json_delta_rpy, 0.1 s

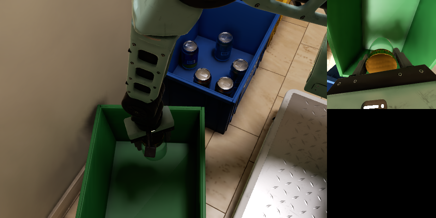R 589 125 254, 0 0 -100, 68 73 0, 69. Camera 369 382 987, 29 -42 -86, -87 -49 -5

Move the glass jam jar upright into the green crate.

{"arm": {"position": {"x": 0.4, "y": 5.1, "z": -23.4}, "grip": 0.53}}
